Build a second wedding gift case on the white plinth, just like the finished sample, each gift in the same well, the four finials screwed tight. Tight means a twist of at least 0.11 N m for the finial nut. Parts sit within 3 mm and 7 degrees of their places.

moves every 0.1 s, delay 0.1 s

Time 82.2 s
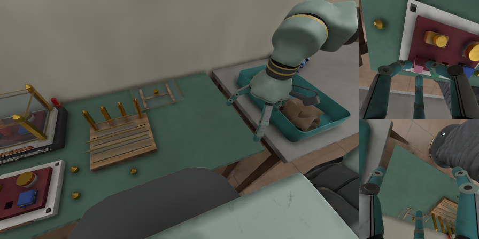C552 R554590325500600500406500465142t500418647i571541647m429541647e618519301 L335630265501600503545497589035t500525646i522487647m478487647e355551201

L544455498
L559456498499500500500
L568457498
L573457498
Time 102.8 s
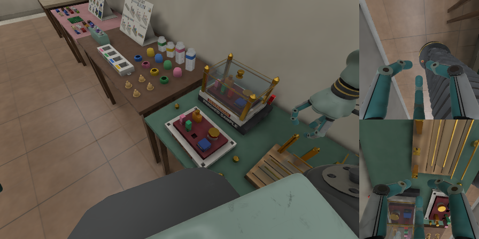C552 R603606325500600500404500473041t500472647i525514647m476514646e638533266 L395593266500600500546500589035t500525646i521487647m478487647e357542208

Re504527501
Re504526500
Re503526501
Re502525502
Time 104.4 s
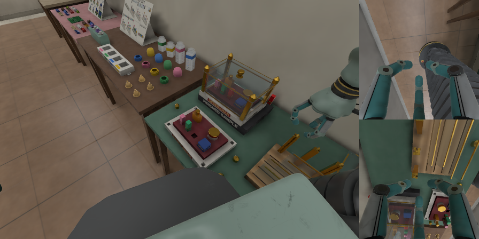C552 R603606325501600500404501473041t500472647i525514647m476514646e640557266 L395593266500600500546500589035t500525646i521487647m478487647e357542208

R505498515502505500500t500504499i496497499m503498499
R509496533504510499500t500513495i483490493m516491493
R514494551506516499500t500503499i496498499m503498499
R518492568508521499500t500511496i486492494m513492495
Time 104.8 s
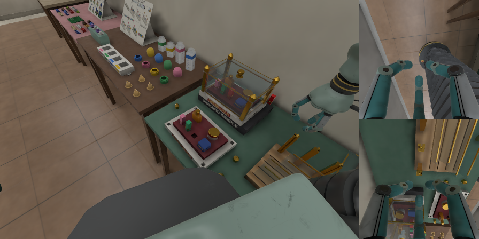C552 R605605331501600502402501479024t500480644i516509644m483510643e640556269 L395593266500600500546500589035t500525646i521487647m478487647e357542208

R521490579509524499500t500493503i508505504m493504504
R522489586510526500500i507504503
R523489588511527500500t500492503
R523489589511527501500
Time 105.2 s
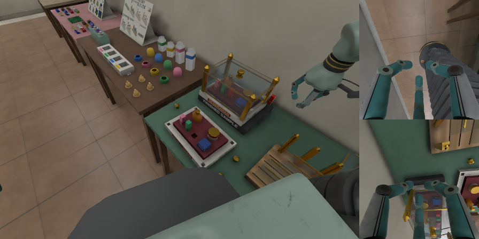C552 R611602356503599510400502505030t500476646i519511646m480512646e636554283 L395593266500600500546500589035t500525646i521487647m478487647e357542208

R523489588512527501500e472488556
R522490584512525502500e470488553
R521494576511523502500e469488550
R518506563510519502500
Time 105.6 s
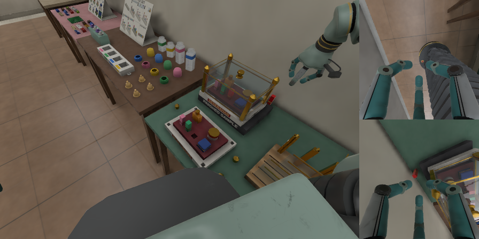C552 R621596380505598520406498534035t500475647i522513646m478513647e630547298 L396589268500600500547500588035t500525646i521487647m478487647e357538210

R514519550508516501500
R510533534506511501500
R506543522504507501500
R504548511
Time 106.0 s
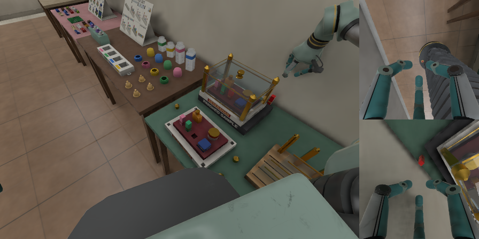C552 R626602396508596526413494549035t500475647i522513646m478513647e622547310 L397589268500600500547500588035t500525646i521487647m478487647e357538210

R502551504
R501551500
R500550499
R500543499
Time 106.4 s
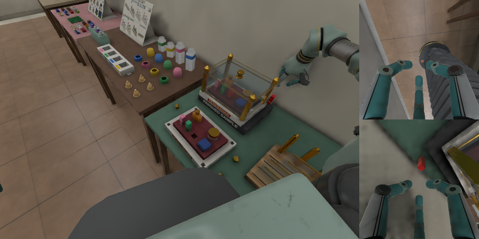C552 R626618398508596527414493551035t500475647i522513646m478513647e620552312 L397589268500600500547500588035t500525646i521487647m478487647e357538210

R500535499
R500522499
hold
hold
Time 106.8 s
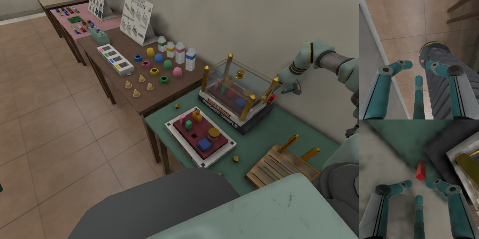C552 R626629398508596527414493551035t500475647i522513646m478513647e618557314 L397589268500600500547500588035t500525646i521487647m478487647e357538210

hold
hold
R500506498500499500500
R499513498500498499500
R499523498
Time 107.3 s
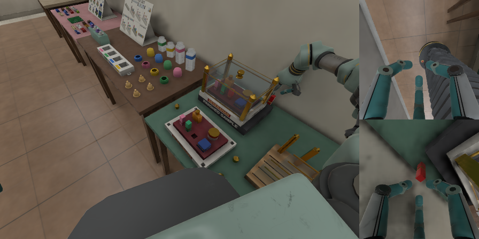C552 R626630398508596527414492550035t500475647i522513646m478513647e618557314 L397589268500600500547500588035t500525646i521487647m478487647e357538210

R499529498500498499500
R500528498
R501522499
R500513499
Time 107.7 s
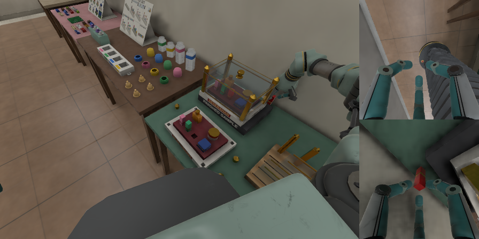C552 R626638398508596527413493549035t500475647i522513646m478513647e617561315 L397589268500600500547500588035t500525646i521487647m478487647e357538210

hold
hold
R500500499t500504500i497498500m503498500
Rt500512500i490494500m510494500
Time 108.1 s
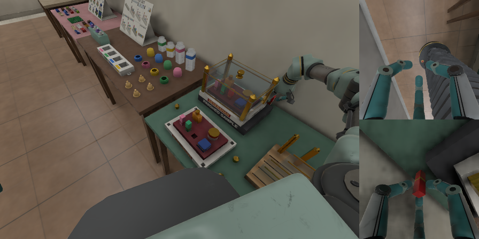C552 R626641398508596527413493548035t500475647i522513646m478513647e616563315 L397589268500600500547500588035t500525646i521487647m478487647e357538210

Rt500503499i496498499m504498499
Rt500502500i498499500m502499500
Rt500502499i497498499m503498499
Rt500508498i491495497m509495497
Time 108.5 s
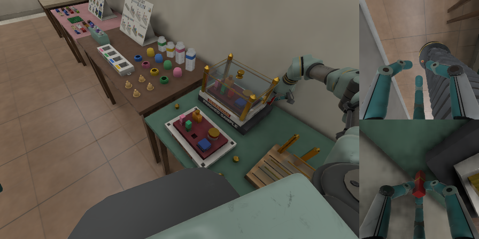C552 R626641398508596527413493548024t500480646i517510646m482510647e616563315 L397589268500600500547500588035t500525646i521487647m478487647e357538210

Rt500512496i486492494m514492494
Rt500511495i486492492m514492492
R500498499
R500494499
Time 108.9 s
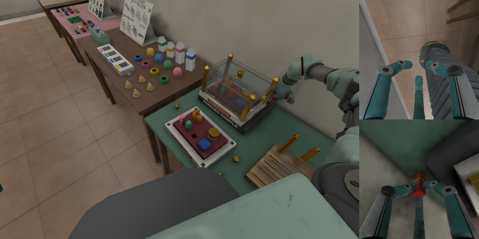C552 R626641398508596527413493548020t500483646i516509646m484510647e616563315 L397589268500600500547500588035t500525646i521487647m478487647e357538210

R500487499i487493493m513492493
R500476499
R500465499
R500455499
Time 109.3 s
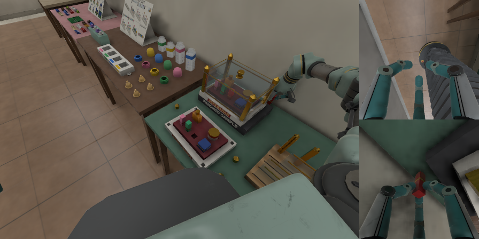C552 R626639398508596527413493548019t500483646i515508646m484509646e617561315 L397589268500600500547500588035t500525646i521487647m478487647e357538210

R500449499
R500445499
R500443499
R500443499
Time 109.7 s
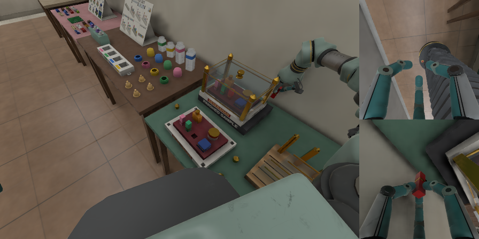C552 R626624398508596527413493548019t500483646i515508646m484509646e619555313 L397589268500600500547500588035t500525646i521487647m478487647e357538210

R500446499
R500455499
R500467499
R500480499
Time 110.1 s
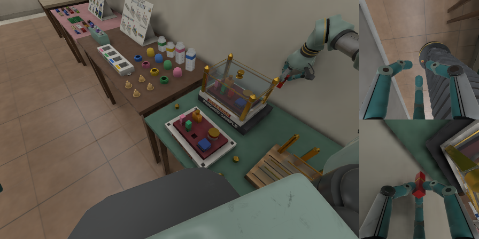C552 R626608398508596527413493548019t500483646i515508646m484509646e621550312 L396589268500600500547500588035t500525646i521487647m478487647e357538210

hold
R500495499
hold
hold
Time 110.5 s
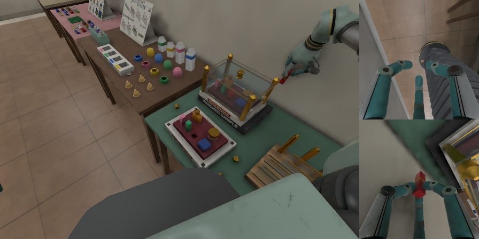C552 R626603398508596527413493548019t500483646i515508646m484509646e621548312 L397589268500600500547500588035t500525646i521487647m478487647e357538210

hold
R496493497500499500500
R492485494499497500500i486494493
R482470489499494500500e504487494
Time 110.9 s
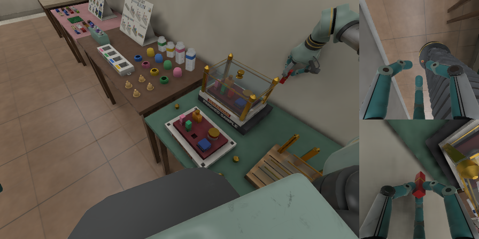C552 R626602398508596527413493548019t500483646i515508646m484509646e621548312 L397589268500600500547500588035t500525646i521487647m478487647e357538210

R474456484498490499500
R467446481498488499500
R463444479497486499500
R458454476497485499500
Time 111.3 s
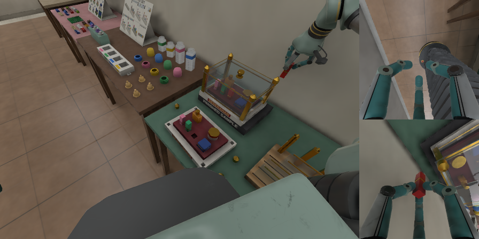C552 R614593396505596526407495537019t500483646i515509646m484509646e620547312 L395593266500600500546500589035t500525646i521487647m478487647e357542207

R452469473497482499500
R442485467497479499500
R432497461496475499500
R425504457496472499500
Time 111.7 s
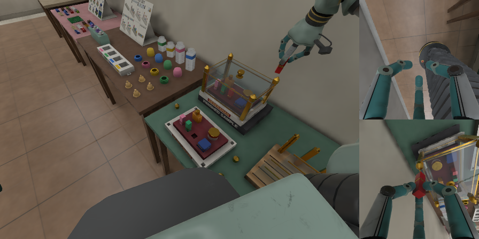C552 R599583388502597524402497519019t500483646i515509646m484509646e621544310 L396593266500600500546500589035t500525646i521487647m478487647e357542207

R421508455496471499500
R420511455497470500500e495498506
R421514454497471500500
R423522455497471501500
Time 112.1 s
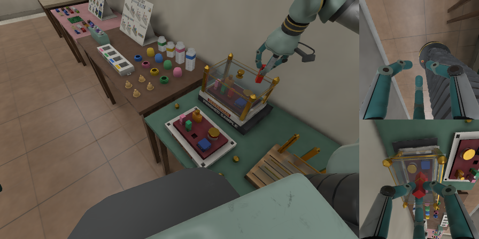C552 R574586375497598521401499488019t500483646i515509646m484509646e621545310 L395593266500600500546500589035t500525646i521487647m478487647e357542207

R426531457498472501500
R430543460498474502500
R433551462499475502500
R435556463499476502500
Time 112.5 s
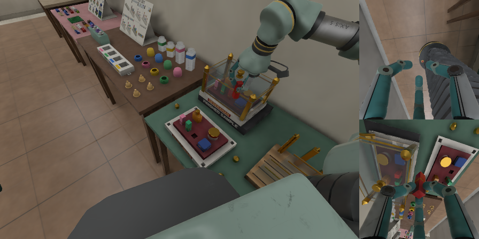C552 R551596362491598517408499460019t500483646i515509646m484509646e617545315 L396593266500600500546500589035t500525646i521487647m478487647e358542208

R436558463499476502500
R437558464500477502500e465521532
R439557465500477503500
R446551468500480503500
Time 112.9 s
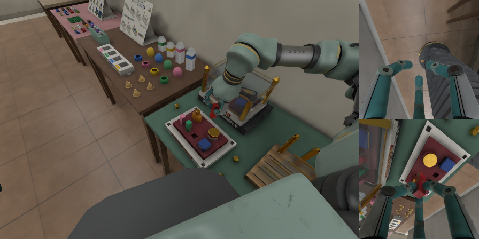C552 R531614351486598514422498438019t500483646i515509646m484509646e609551324 L396593266500600500546500589035t500525646i521487647m478487647e358542207

R455545472500483502500
R470535481500489502500
R482527488500493501500
R492517494
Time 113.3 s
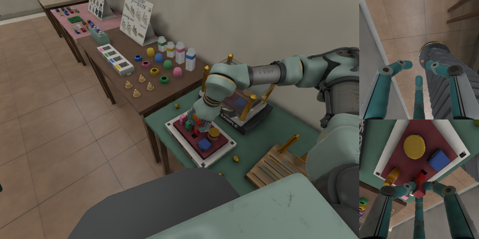C552 R518628343482598511434496425019t500483646i515508646m484509646e598559332 L396593266500600500546500589035t500525646i521487647m478487647e358542207

hold
hold
hold
hold
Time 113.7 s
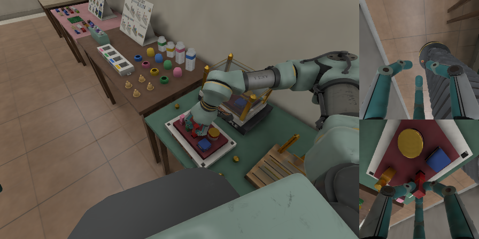C552 R516631342482598510435496424019t500483646i515508646m484509646e596562333 L396593266500600500546500589035t500525646i521487647m478487647e358542207

hold
R500501500500499499500
R500503500500498499500
R500505500500497499500
R500506500500498499500
R501506500t500511495i486495493m513493494
